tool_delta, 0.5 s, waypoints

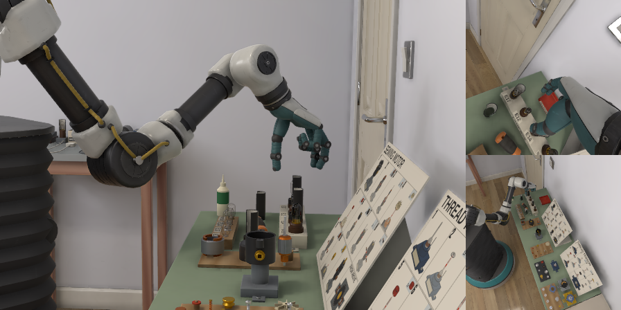R 130 223 1350, -1 100 0, 91 0 41, 76, tips 15 2 124, 24 92 125, 6 94 125, -10 40 66, -21 39 59. Base. Camera 357, 0 15 99, 100 -1 0

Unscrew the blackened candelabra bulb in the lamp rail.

R501499506500499545460t500521500i500477500m500477500r500500500l500500500 B500500500
